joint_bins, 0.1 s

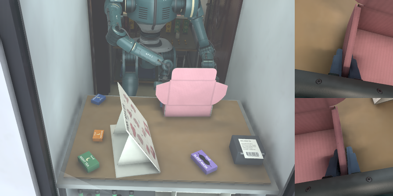R joints 78 2 -115 78 48 -67 94, 521 22 839, 52 -8 -85, 0 -100 10, 14. L joints 12 22 -14 100 18 -76 16, 520 258 839, 52 -2 -86, -3 -100 1, 9. Torso joints 455. Base. Camera 1785 -224 1769, -82 10 -57, 10 99 4

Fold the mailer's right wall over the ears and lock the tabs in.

127 132 131 130 127 135 129 1 128 128 128 128 128 128 128 0 128 128 128 128
